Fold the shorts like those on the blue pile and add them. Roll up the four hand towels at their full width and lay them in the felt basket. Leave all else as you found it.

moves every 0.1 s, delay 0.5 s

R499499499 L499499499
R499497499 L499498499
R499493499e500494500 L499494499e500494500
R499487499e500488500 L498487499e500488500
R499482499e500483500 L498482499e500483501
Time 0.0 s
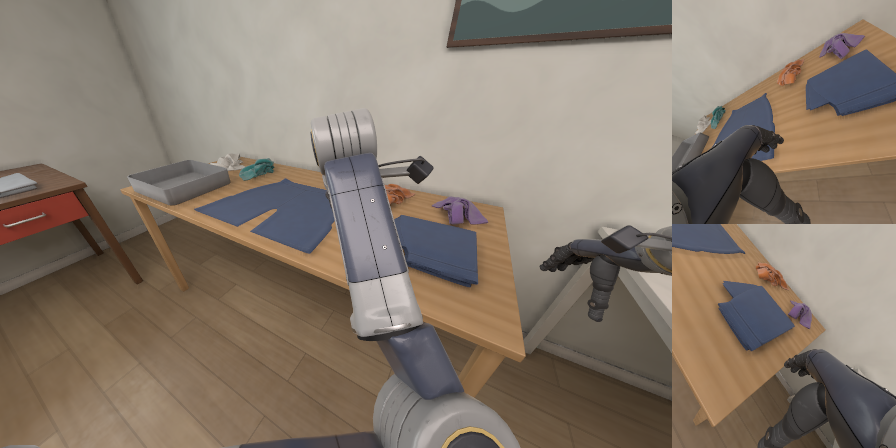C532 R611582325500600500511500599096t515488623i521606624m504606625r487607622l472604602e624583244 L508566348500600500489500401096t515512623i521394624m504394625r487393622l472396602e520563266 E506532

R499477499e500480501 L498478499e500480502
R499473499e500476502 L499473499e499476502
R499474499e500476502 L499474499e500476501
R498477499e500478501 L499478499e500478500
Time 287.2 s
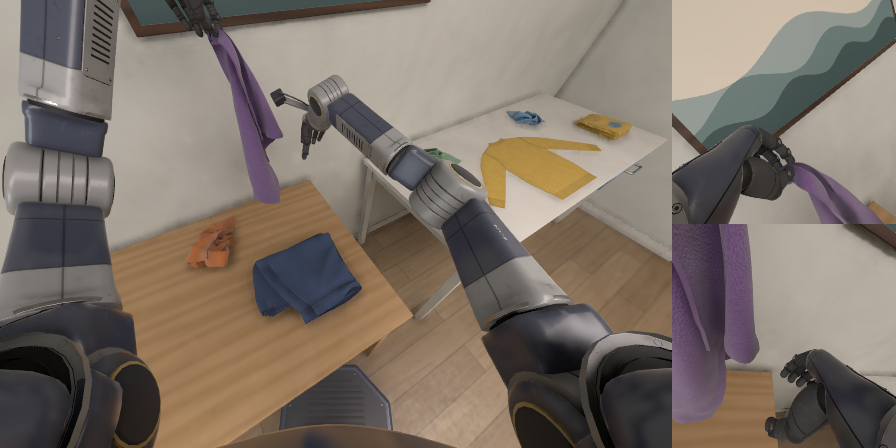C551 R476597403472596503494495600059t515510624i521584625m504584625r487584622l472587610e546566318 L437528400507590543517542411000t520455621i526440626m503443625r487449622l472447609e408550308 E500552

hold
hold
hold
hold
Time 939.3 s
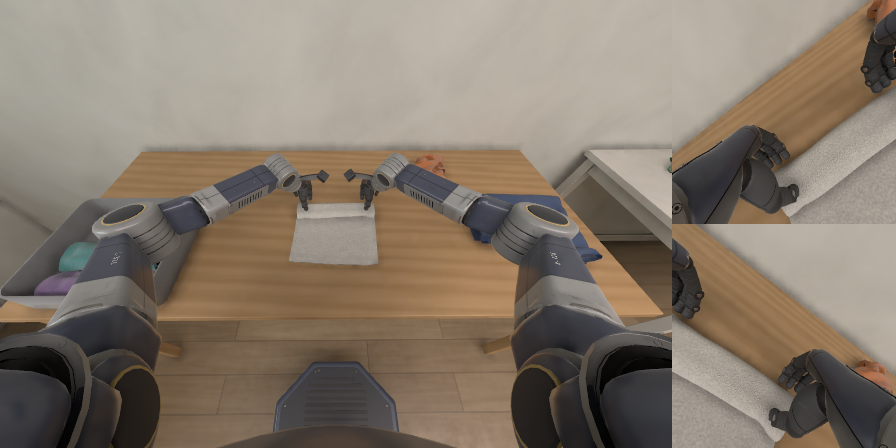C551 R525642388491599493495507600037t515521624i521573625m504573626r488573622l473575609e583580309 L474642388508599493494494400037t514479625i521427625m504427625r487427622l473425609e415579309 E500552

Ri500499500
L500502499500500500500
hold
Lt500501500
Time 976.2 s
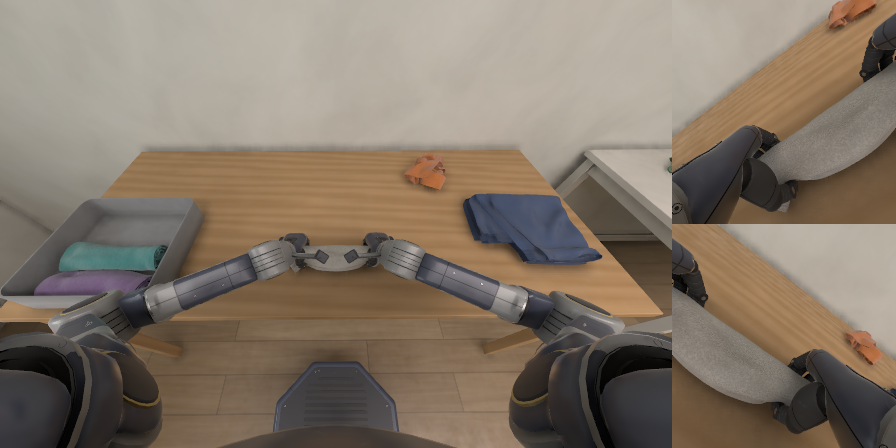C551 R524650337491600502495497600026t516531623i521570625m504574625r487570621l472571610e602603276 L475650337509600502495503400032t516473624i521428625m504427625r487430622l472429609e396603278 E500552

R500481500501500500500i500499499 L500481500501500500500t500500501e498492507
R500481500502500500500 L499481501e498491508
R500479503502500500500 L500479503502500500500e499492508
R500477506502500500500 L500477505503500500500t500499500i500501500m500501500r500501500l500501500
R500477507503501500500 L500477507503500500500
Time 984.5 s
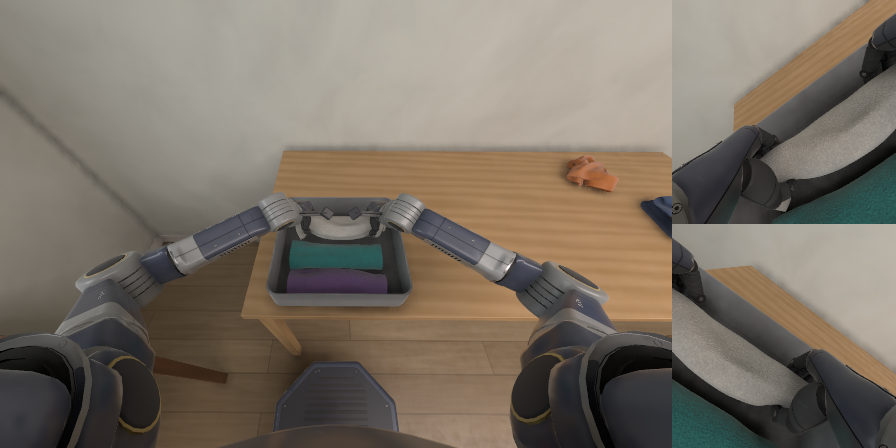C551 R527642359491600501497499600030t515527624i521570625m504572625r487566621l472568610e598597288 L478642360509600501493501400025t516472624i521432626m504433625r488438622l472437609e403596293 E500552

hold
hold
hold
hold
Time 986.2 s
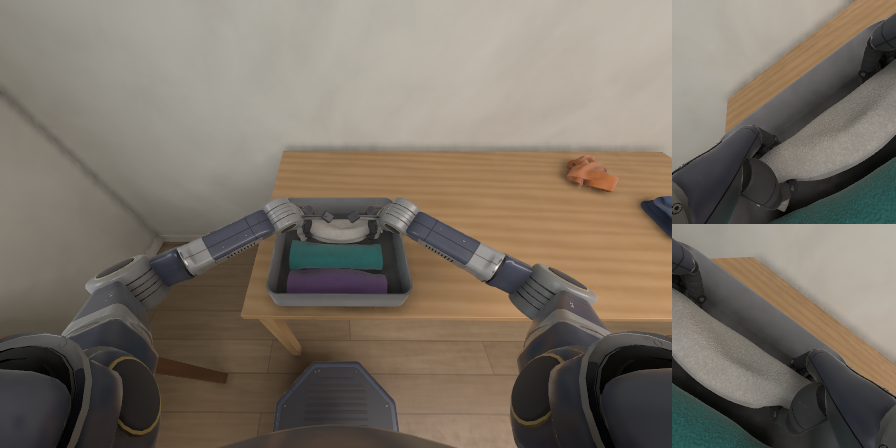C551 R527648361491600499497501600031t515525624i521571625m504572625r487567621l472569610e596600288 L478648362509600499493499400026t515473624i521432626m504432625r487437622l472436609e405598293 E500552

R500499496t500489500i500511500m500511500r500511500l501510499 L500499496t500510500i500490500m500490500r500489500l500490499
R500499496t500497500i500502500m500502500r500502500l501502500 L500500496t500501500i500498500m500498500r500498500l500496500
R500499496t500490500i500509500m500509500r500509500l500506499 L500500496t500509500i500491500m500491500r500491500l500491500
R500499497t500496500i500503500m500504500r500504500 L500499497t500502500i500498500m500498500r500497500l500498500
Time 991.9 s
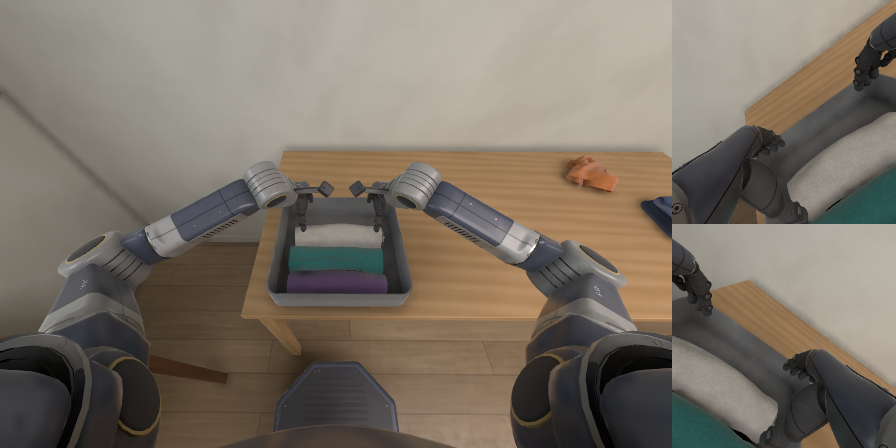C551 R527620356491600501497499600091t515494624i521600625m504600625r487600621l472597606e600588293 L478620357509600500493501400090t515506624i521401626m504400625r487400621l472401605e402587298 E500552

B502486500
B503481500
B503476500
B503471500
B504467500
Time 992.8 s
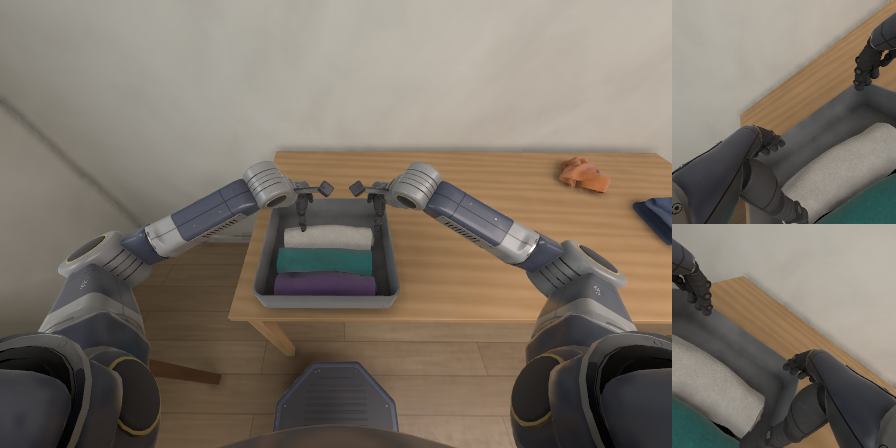C551 R527620356491600500497499600091t515494624i521600625m504600625r487600621l472597606e599588293 L478620357509600500493501400090t515506625i521401626m504400625r487400621l472401605e401587297 E500552

B507447500
B507444499
B508441499
B509438500
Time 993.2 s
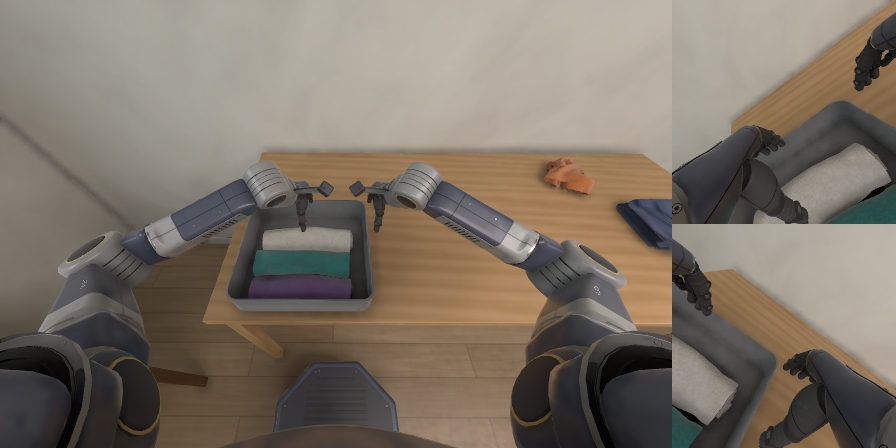C551 R527620356491600501497499600091t515494624i521600625m504600625r487600621l472597606e598588293 L478620357509600500493501400090t515506625i521401626m504400625r487400621l472401605e400587297 E500552

B509436500
B509434499
B509432499
B509430500
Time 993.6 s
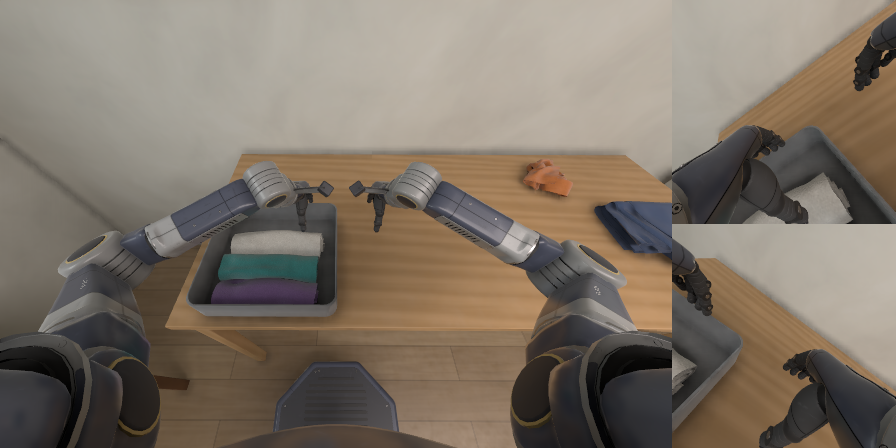C551 R527620356491600501497499600091t515494624i521600625m504600625r487600621l472597606e597588293 L478620357509600500493501400090t515506625i521401626m504400625r487400621l472401605e399587297 E500552

B510429500
B510428499
B510427499
B510427500
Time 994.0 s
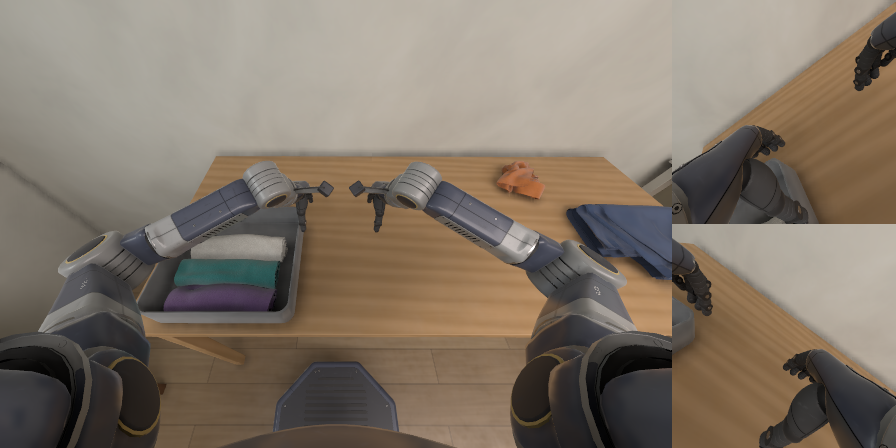C551 R527620356491600500497499600091t515494624i521600625m504600625r487600621l472597606e596588292 L478620357509600500493501400090t515506625i521401626m504400625r487400621l472401605e398587297 E500552

B510427500
B510428499
B509429499
B509430499
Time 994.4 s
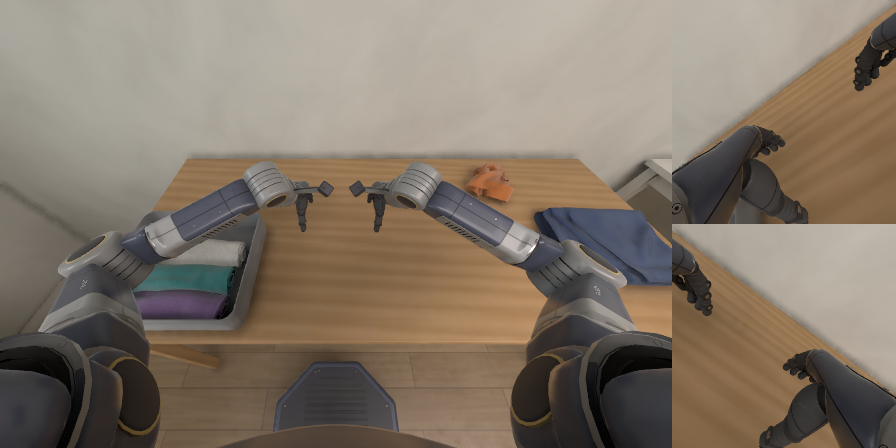C551 R527620356491600500497499600091t515494624i521600625m504600625r487600621l472597606e596588292 L478620357509600500493501400090t515506625i521401626m504400625r487400621l472401605e398587297 E500552

B509431500
B509433500
B509436500
B509438499
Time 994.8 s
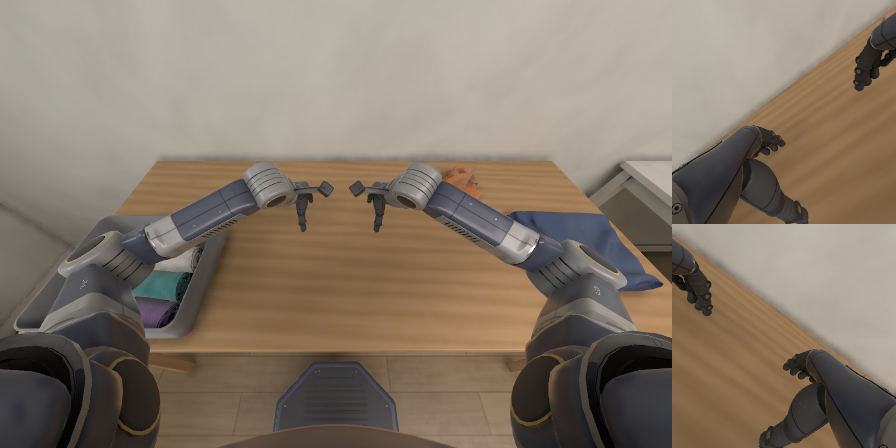C551 R527620356491600501497499600091t515494624i521600625m504600625r487600621l472597606e596588292 L478620357509600500493501400090t515506625i521401626m504400625r487400621l472401605e398587297 E500552

B508440499
B508443500
B507447500
B507451499
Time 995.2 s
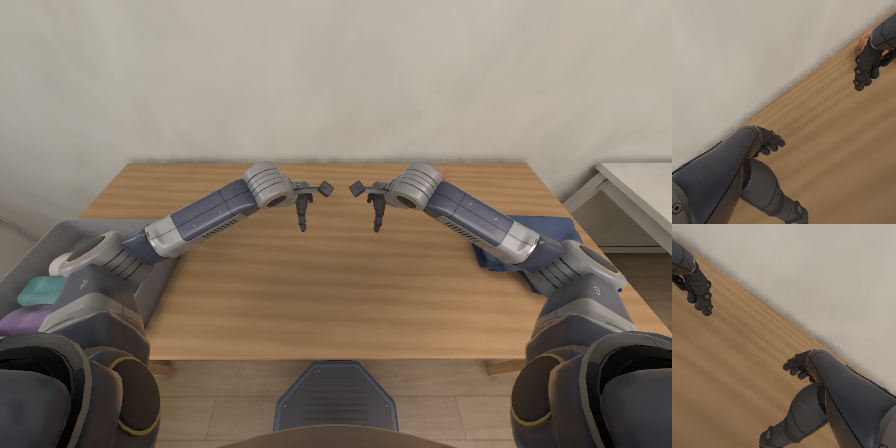C551 R526620356491600501497499600091t515494624i521600625m504600625r487600621l472597606e596588292 L478620357509600500493501400090t515506625i521401626m504400625r487400621l472401605e398587297 E500552

B506454499
B506458500
B505462500
B505467500
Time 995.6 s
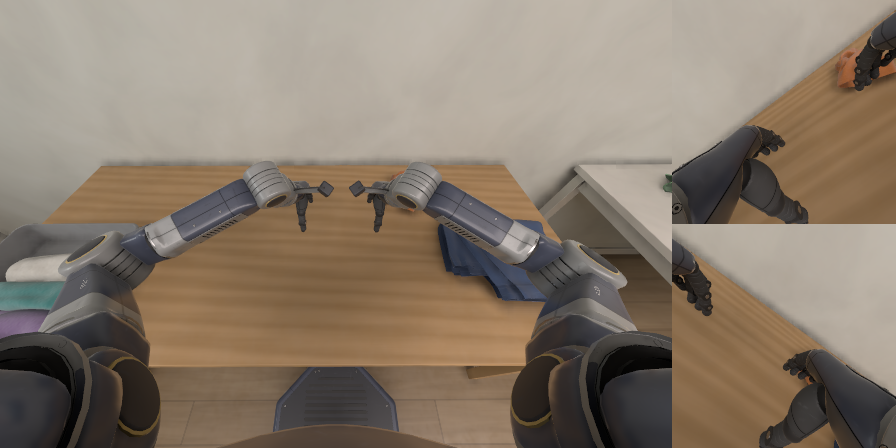C551 R526620356491600501497499600091t515494624i521600625m504600625r487600621l472597606e596588292 L478620357508600500493501400090t515506625i521401626m504400625r487400621l472401605e398587297 E500552

B504471500
B503476500
B502480500
B502485500
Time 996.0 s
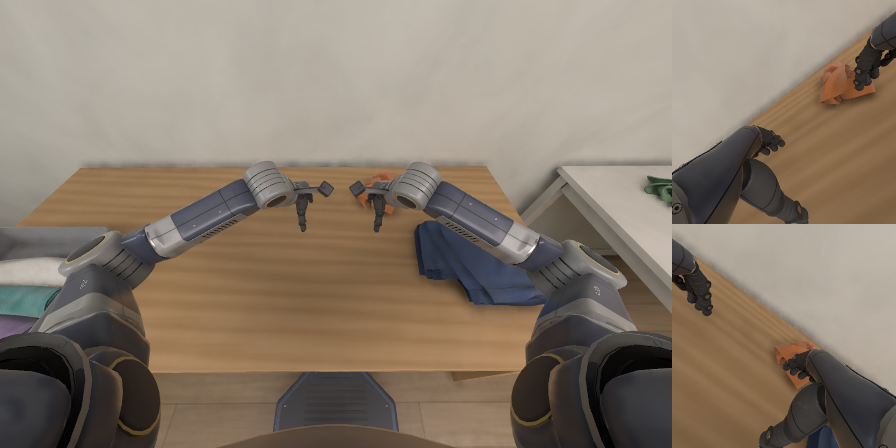C551 R526620356491600501497499600091t515494624i521600625m504600625r487600621l472597606e597588292 L478620357508600500493501400090t515506625i521401626m504400625r487400621l472401605e399587297 E500552

B502490500
B501495500
hold
hold
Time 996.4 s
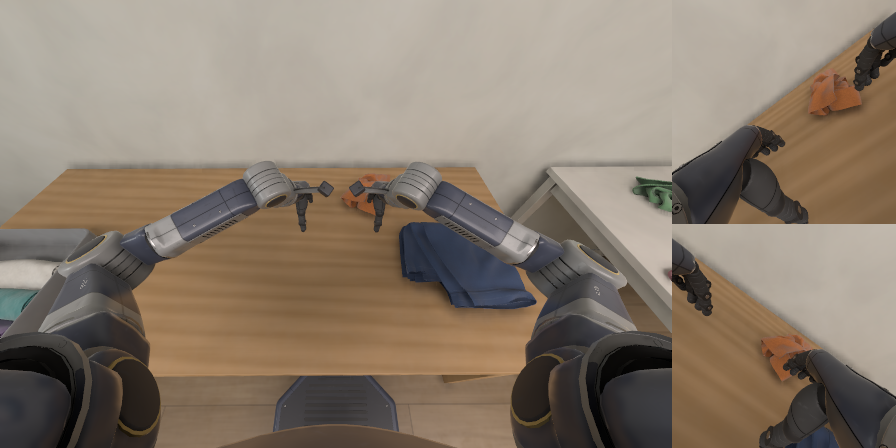C551 R526620356491600500497499600091t515494624i521600625m504600625r487600621l472597606e598588293 L478620357508600500493501400090t515506625i521401626m504400625r487400621l472401605e400587297 E500552

hold
hold
hold
hold
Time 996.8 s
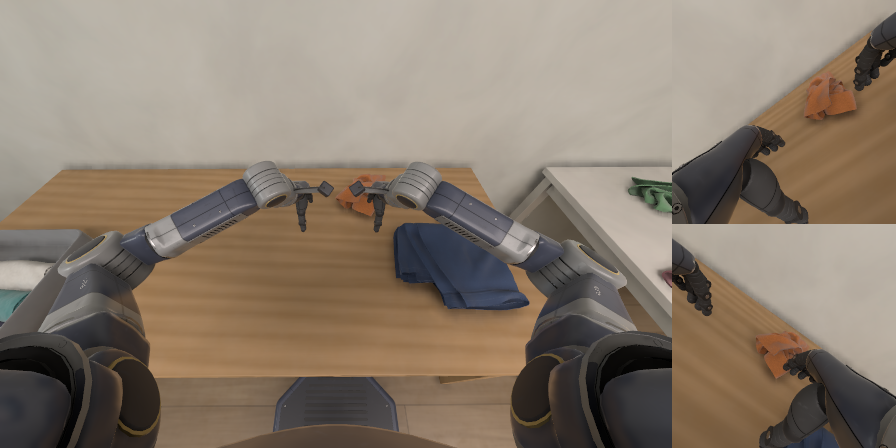C551 R526620356491600500497499600091t515494624i521600625m504600625r487600621l472597606e599588293 L478620357508600500493501400090t515506625i521401626m504400625r487400621l472401605e401587297 E500552

R500499499 L500499499
Re500503503 Le501503502
R500498499e499505504 Le501505504
Re499506505 L500498499e501506505
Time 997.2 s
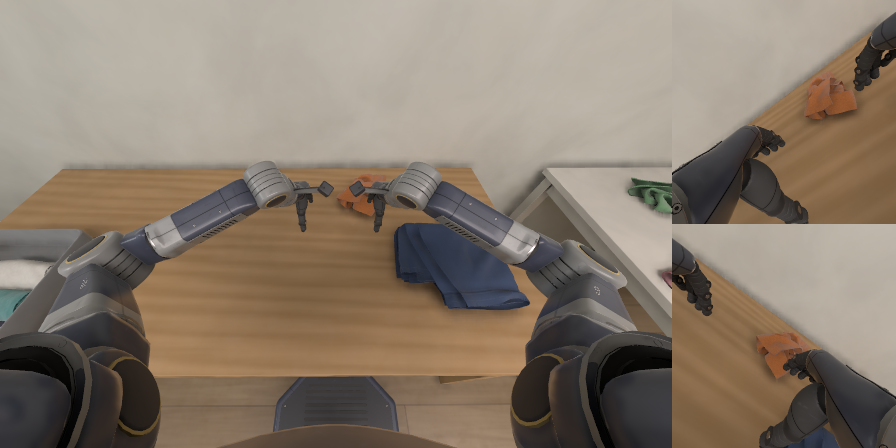C551 R527620356491600501497499600091t515494624i521600625m504600625r487600621l472597606e600588293 L478620357509600500493501400090t515506625i521401626m504400625r487400621l472401605e402587298 E500552

Re499507506 Le501507505
Re499508506 Le501508505
Re499508506 Le501508505
Re499508506 Le501508506
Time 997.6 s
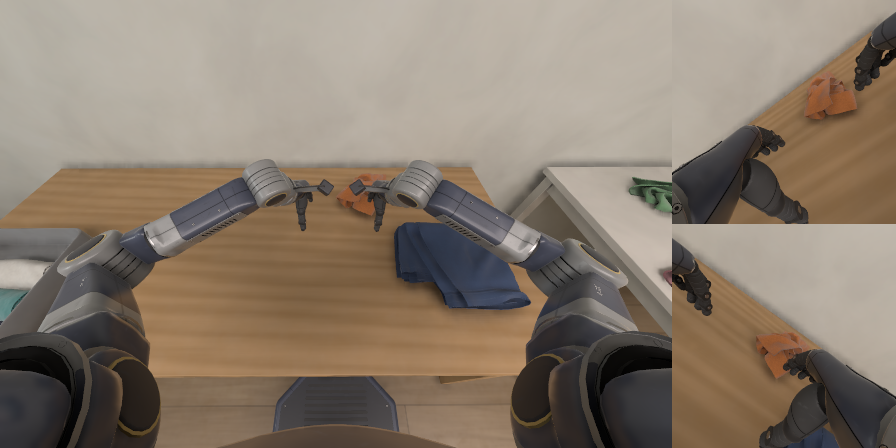C551 R527618356491600501497499600091t515494624i521600625m504600625r487600621l472597606e600587293 L478618357509600500493501400090t515506625i521401626m504400625r487400621l472401605e402585298 E500552

Re499509507 Le502509506
Re498509506 Le502509505
Re498507505 L500500499e502508504
R499500499e499505504 Le501506503
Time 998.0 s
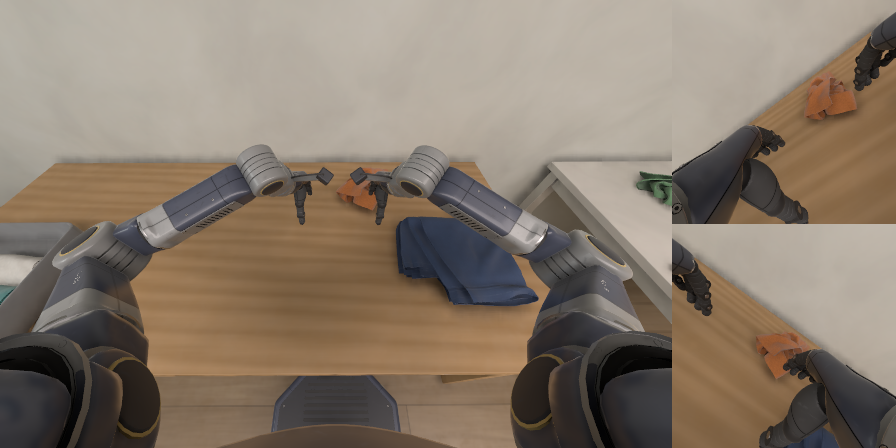C551 R527611356491600501497499600091t515494624i521600625m504600625r487600621l472597606e600583295 L478611357509600500493501400090t515506625i521401626m504400625r487400621l472401605e402582300 E500552

Re499505503 Le501505503
R500500499
L500500499
hold
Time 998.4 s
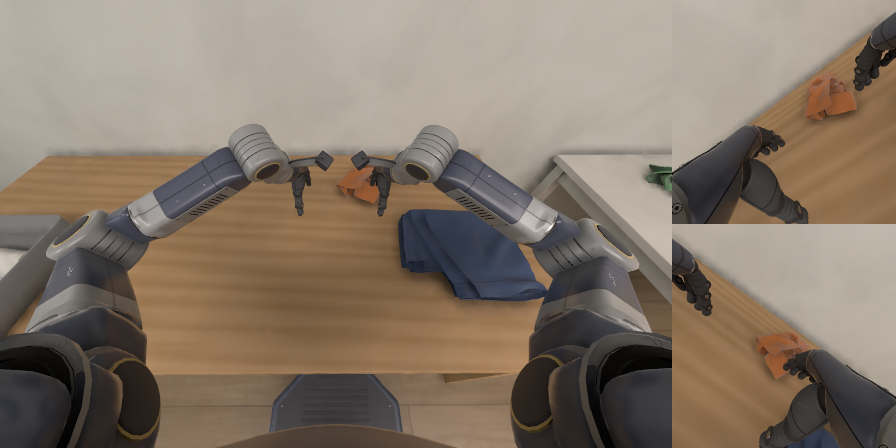C551 R527603356491600501497499600091t515494624i521600625m504600625r487600621l472597606e600579298 L478603357509600500493501400090t515506625i521401626m504400625r487400621l472401605e402578302 E500552

hold
hold
B500500501
B499496507
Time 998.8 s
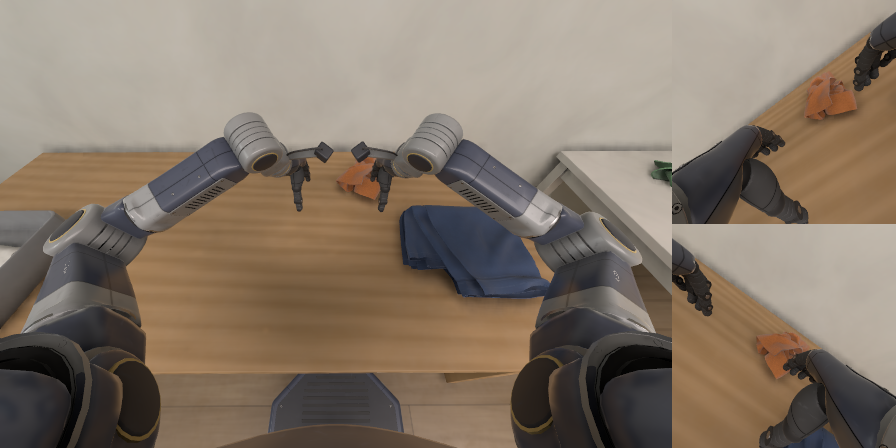C551 R527599356491600500497499600091t515494624i521600625m504600625r487600621l472597606e599577299 L478599357509600500493501400090t515506625i521401626m504400625r487400621l472401605e403575303 E500552

B497489520
B495480534
B494473546
B493467556
B492463565
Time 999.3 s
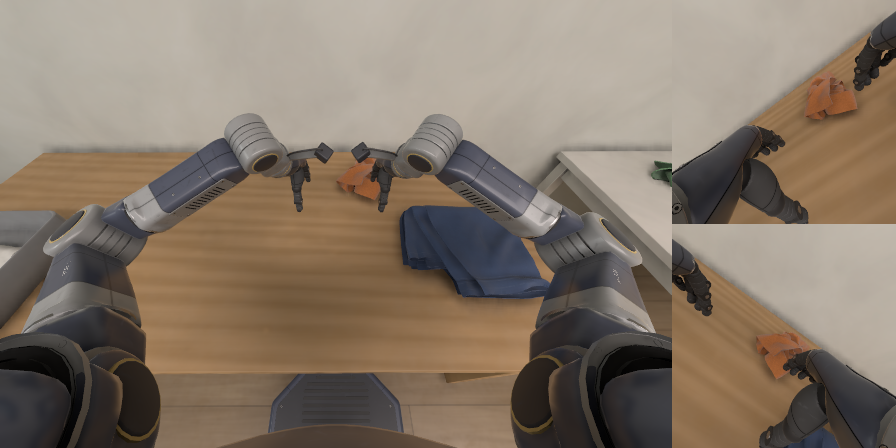C551 R527599356491600500497499600091t515494624i521600625m504600625r487600621l472597606e599577299 L478599357509600500493501400090t515506625i521401626m504400625r487400621l472401605e403576303 E500552

B491460571
B491458573
B491458572
B492460568
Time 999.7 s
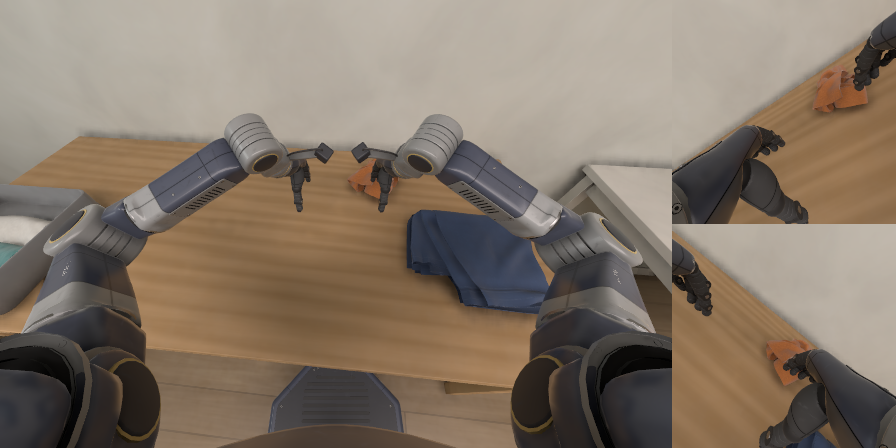C551 R527599356491600501497499600091t515494624i521600625m504600625r487600621l472597606e599577297 L478599357509600500493501400090t515506625i521401626m504400625r487400621l472401605e403576306 E500552

B492464562
B493470554
B495476543
B496483530
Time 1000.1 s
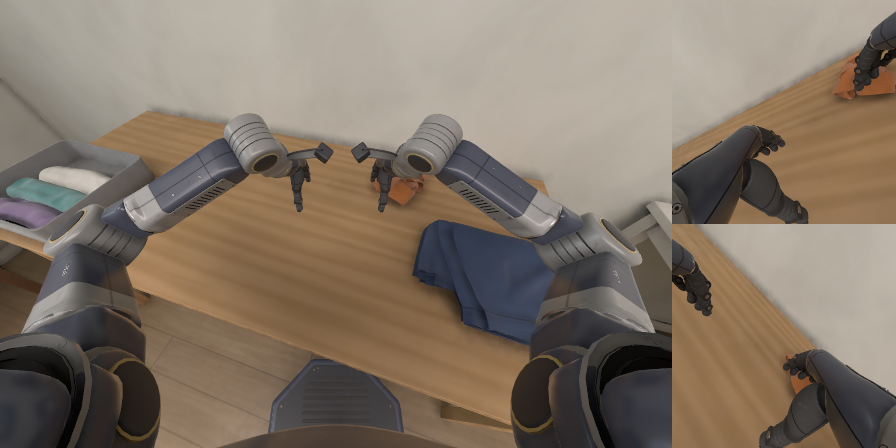C551 R527599356491600501497499600091t515494624i521600625m504600625r487600621l472597606e599577297 L478599357509600500493501400090t515506625i521401626m504400625r487400621l472401605e403576307 E500552

B497491516
hold
R498499498
hold
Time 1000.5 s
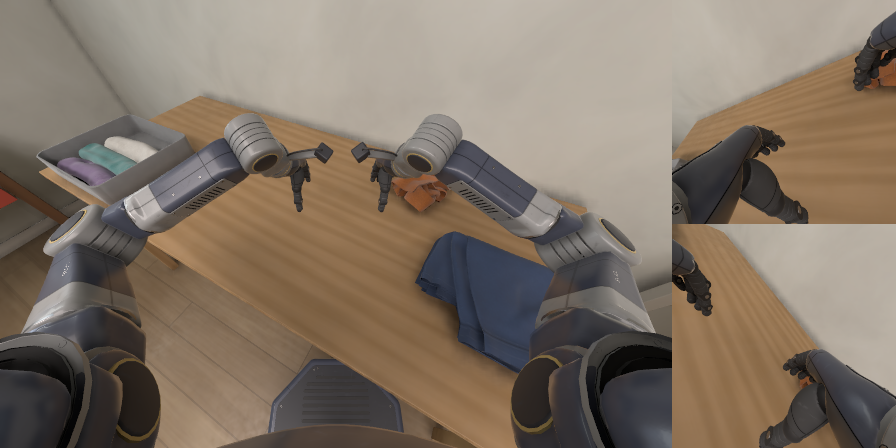C551 R526599357491600501497499600091t515494624i521600625m504600625r487600621l472597606e598577298 L478599357509600500493501400090t515506625i521401626m504400625r487400621l472401605e402576305 E500552

hold
hold
R515499506501499499500t500505500i500496500m500496500r500495500l500495502 L513500499503501500500t500497500i500503500m500504500r500505500l500504502
R529498513502498497500t500513500i500488500m500488500r500487500l500490503 L524502501506503500500t500490500i500510500m500510500r500506500
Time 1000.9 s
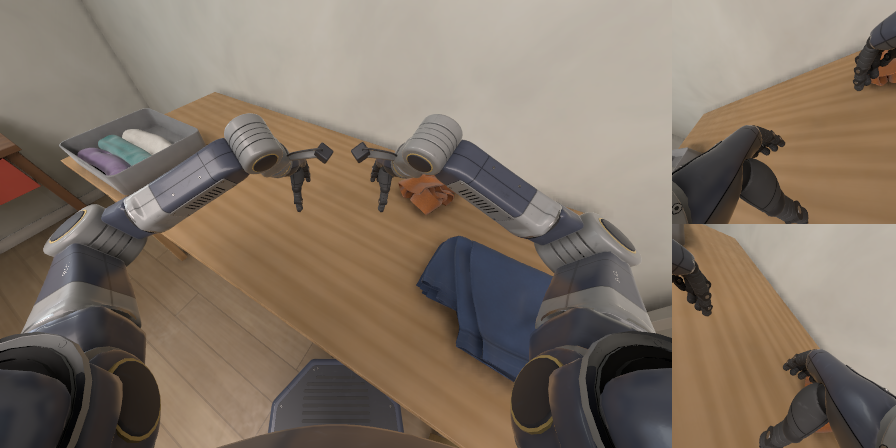C551 R526599356491600501497499600091t515494624i521600625m504600625r487600621l472597606e599577299 L478599357509600500493501400090t515506625i521401626m504400625r487400621l472401605e402576303 E500552

R536498515502497497500i500488500m500488500l500495502 L530503501508504500500t500496501i500501500m500501500
R536498515502497497500t500510500i500490500m500489500r500495500l500496501e514498486 L530502501508504499500t500500499i500500499m500502500r500503500l500502501
R534498515502497497500i500498500m500499500r500496500e513497487 L529502501508503499500t500498499i500503499m500504500r500505500l500504502
R533498515502497496500i500498500m500497500r500497500l500500499e510498489 L527502501508503499500t500499499i500503500m500505500
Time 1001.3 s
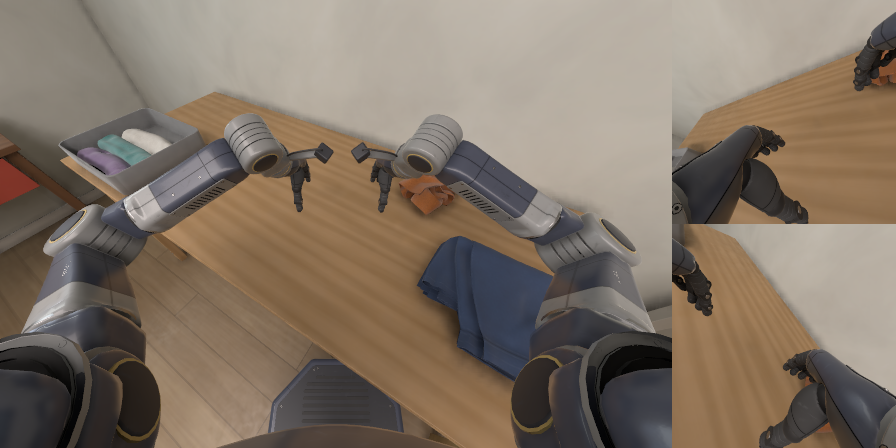C551 R527599356491600501496499600091t515494624i521600625m504600625r487600621l472597606e599577299 L479599357509600501493501400090t515506625i521401626m504400625r487400621l472401605e403576303 E500552

R534498515502498496500t500505500i500498500m500499500l499502499e508499490 L527502501508504499500t500496500i500505500m500504500
R534498516502498497500t500511500i500494500m500496500e508497491 L528502501507504500500t500495500i500504500
R534499515502497497500t500502500i500499500m500499500 L528503501507503500500t500488500i500507500m500503500
R534499515502497497500t500497500m500499500 L528503501508503499500t500497500i500501500m500502500e518501507
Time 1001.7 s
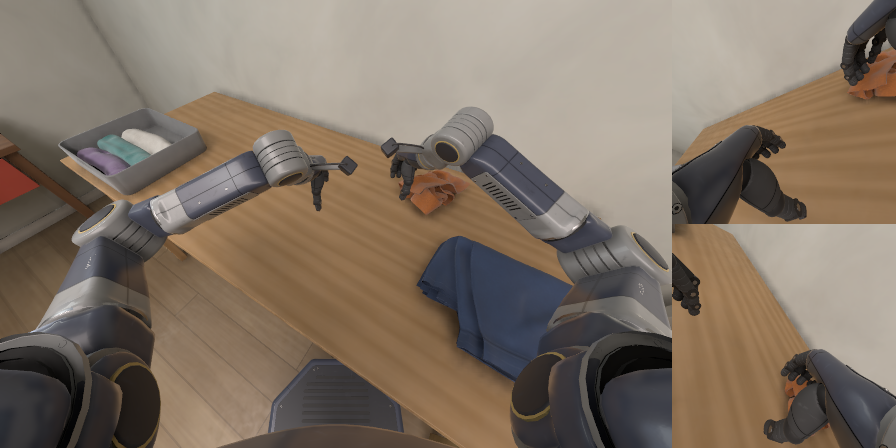C551 R543599364496600503492497600064t515507624i521586626m504587625r487588621l473586610e605577293 L491600358510599511488513402081t515501625i521405626m504405625r487406621l472405607e409577307 E500552

R534498515502498497500 L528502501508503499500t500502500i500498500m500501500e518499507
R534498515502498496500t500504500i500496500m500496500r500496500 L528502501508504499500t500498500i500504500m500504500r500505500l500506501
R533502516502497496500t500511500i500488500m500488500r500488500l499496498 L530505501508504499500t500495500i500511500m500511500r500513500l500512501
R532506518502497497500m500488500r500488500 L531508501509504498500t500499500i500501500m500501500r500507500l500505500
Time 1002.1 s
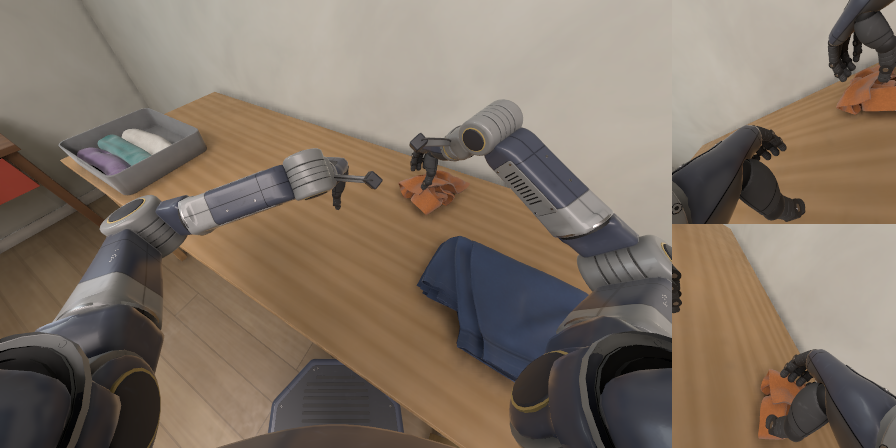C551 R558598371501600505488495599054t515515625i521583626m504585625r487585621l473583611e610576288 L504601360511597522482523404070t515496624i521411625m504410625r487410621l472409608e417578311 E500552

R532508519502498497500t500504500i500498500m500498500r500493500l499494498 L533509501510504498500t500493500i500502500m500502500r500506500l500504500e522507503
R531508518502498496500t500501500i500497500m500498500r500498500l500504499 L533509501509504498500t500496500i500504500m500504500r500503500l500502500e522507502
R531508518502497496500t500502499i500497499m500498499r500499500l500496500 L533509501509504498500t500496500i500505500m500505500e523507501
R531507518502497496500t500510498i500492499m500495499 L532510501510505498500t500497500i500505500m500505500e523507500
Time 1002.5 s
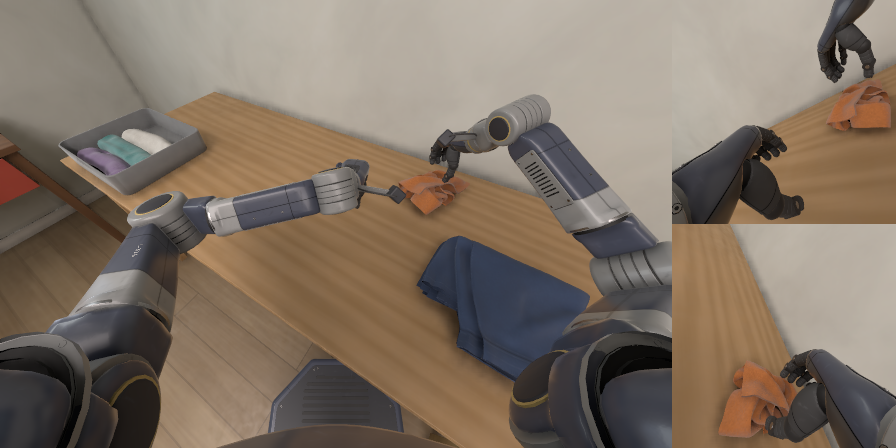C551 R574598378506599508484493598054t515513625i521582626m504583625r487583621l473583611e612575285 L517603361513594532478535409063t515492624i521414625m504413625r487412621l473412609e425578314 E500552

R532507518503498497500t500502500i500498500m500499500 L532509502510505498500t500495500m500501500e523508499
R532507518503498497500t500506499i500497500m500499500 L532509502509504498500t501488498i500505499m500502499e525507499
R531508518502497496500t500495501i500503501m500500501 L533509501509504498500t500498500i500502500m500501500e526506498
R529507517502497496500i500502500 L531508501509504498500t500503500i500499500e524505497
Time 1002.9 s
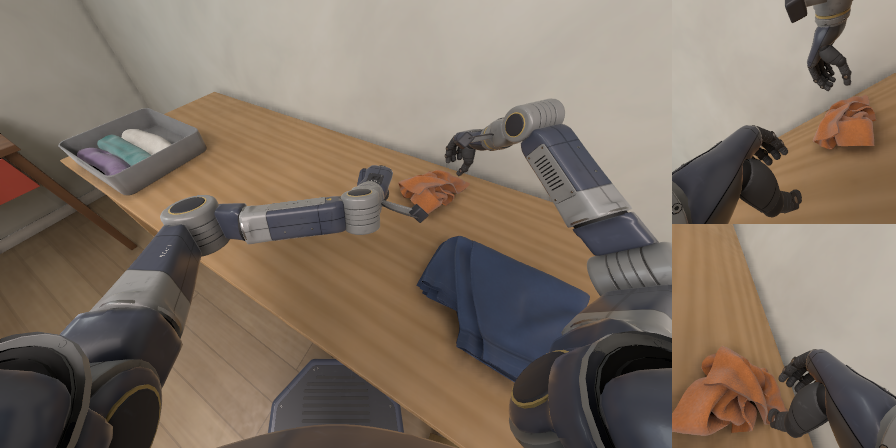C551 R588602387511599510479492597039t515520625i521574626m504575625r487574621l472580609e611576285 L532607362518588544473547416051t515486625i521420626m504419625r487421621l472419609e435581315 E500552

R517503510 L518504500505503498500
R505500502 L504501499502501499500
L498499499t500501500
hold
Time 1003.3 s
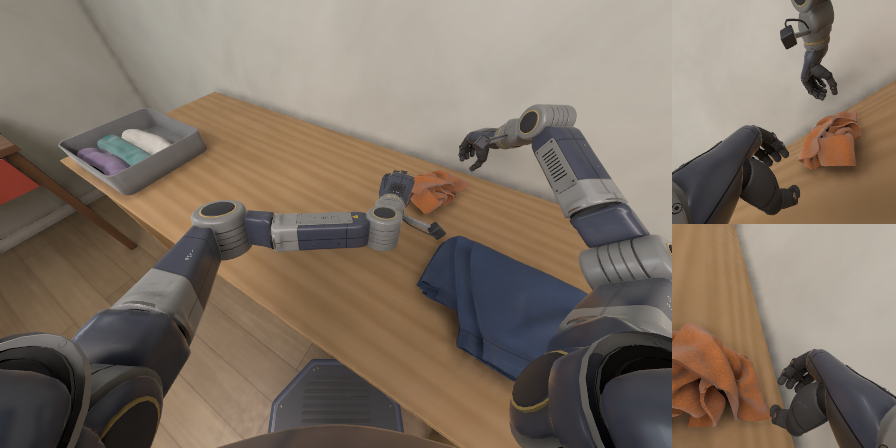C551 R603606396515598514475490596029t515526624i521569625m504572625r487573621l472575609e609575288 L547611364523581554469559425040t515478624i521425625m504422625r487422621l472420609e446584315 E500552

hold
hold
L499499500
hold
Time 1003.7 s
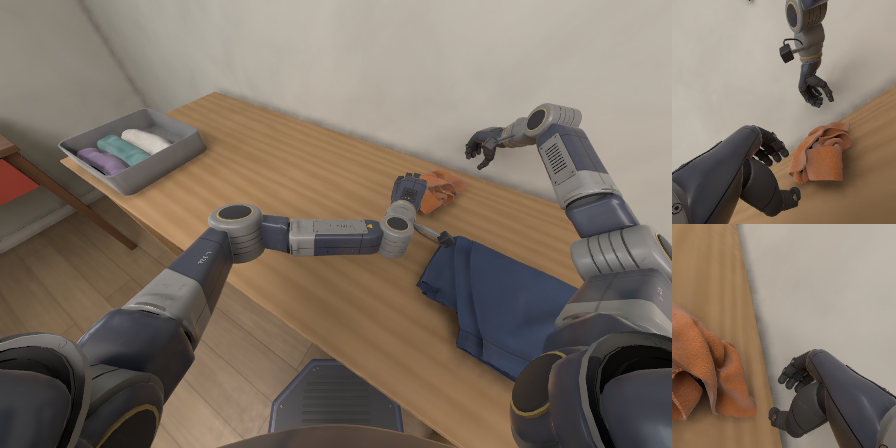C551 R610608400517597515472490596035t515522624i521572625m504572626r487573621l472575609e607574291 L554613364526577559468564430045t515483624i521423625m504423625r487422621l472420609e452586314 E500552

hold
hold
R499508498501496498500t500501500r500499500 L502502506502501499500t500508500i500493500m500493500r500493500l500493500
R499518498501492497500 L506505513503502498500
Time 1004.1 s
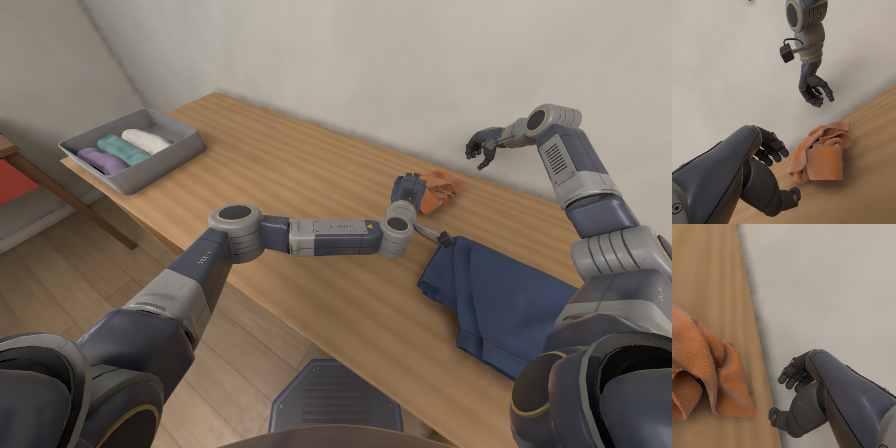C551 R610608399517597515473490596035t515522624i521572625m504572626r487573621l472575609e607574291 L554613364526577559468564431045t515483624i521423625m504423625r487422621l472420609e452586314 E500552

R499523498501491497500 L508507516504502498500i500494500
R499522499502490496500 L508507516504502498500
R499521498502490496500 L508507515504503498500
R499521497501491497500 L507506515504503497500
R499520498501495498500e496507501 L505505512504501498500
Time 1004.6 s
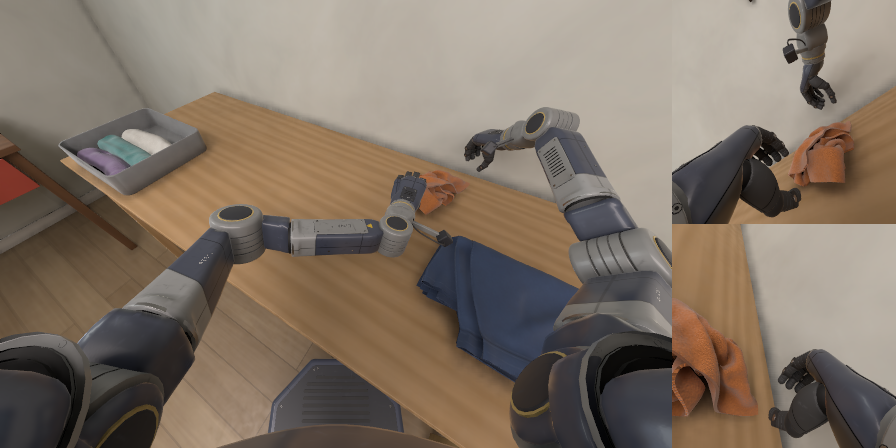C551 R610610399518597517468490594035t515522624i521572625m504572626r487572621l472575609e607575291 L555614367528575560468566432052t515486624i521420625m504420625r487419621l472416610e453586314 E500552

R499519499 L504504509503500499500
R500519498 L504504507502500498500
R499517499 L502504507502500498500
R499510499 L501502504
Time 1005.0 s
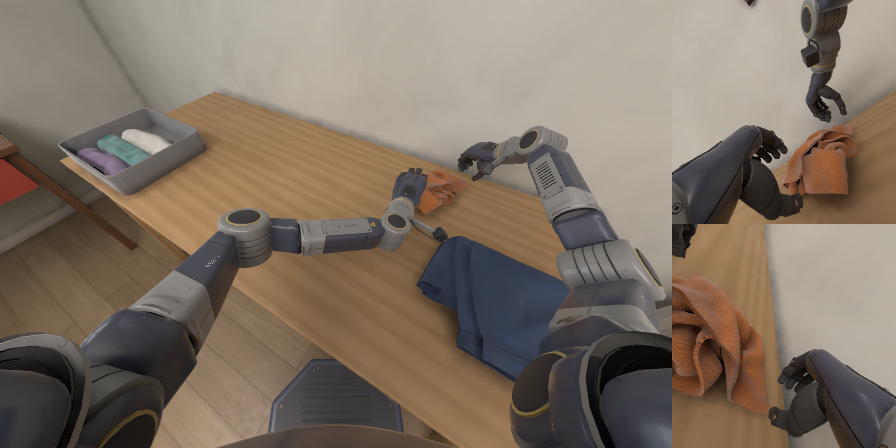C551 R610620399520595522454490588034t515522624i521572625m504572626r487572621l472575609e605581290 L559617374532571563467571437060t515491624i521416625m504416625r487415621l472413609e456588313 E500552

hold
hold
Rt501499500
Rm500499499r500497500l500497500 L499500501
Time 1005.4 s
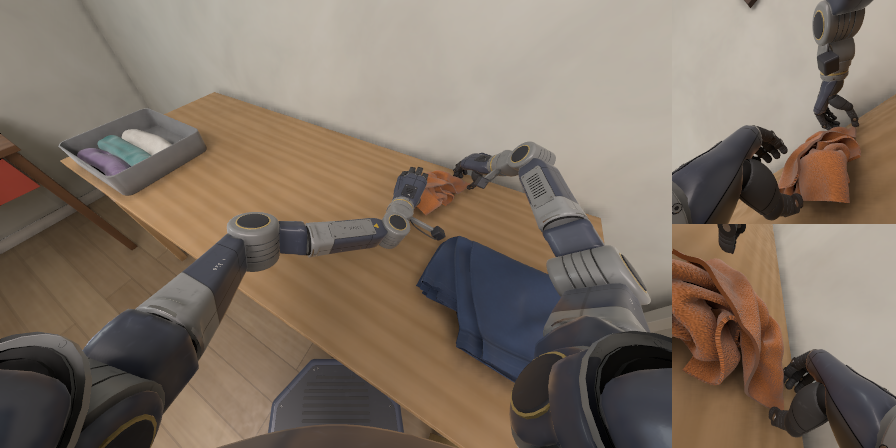C551 R610630399521595523452490587034t515522624i521572625m504572626r487572621l472575609e604585289 L561620379534568565469574440060t515491624i521416625m504416625r487415621l472413609e460589311 E500552

Rt502505499i500497499m500498499r500494500l500494500 L501499505
R500502498501501501500t502512498i500494499m500496499 L503498510
R500502497t503522495i499489498m500494499 L505499512
R499502498501501501500t503526492i499488497m500493498 L506499511t500497500r500503500l500503500
R499500498t503520493i499489497m500493498r500497500l500497500 L507498511t500498500i500501500m500501500r500501500l500501500e515492499
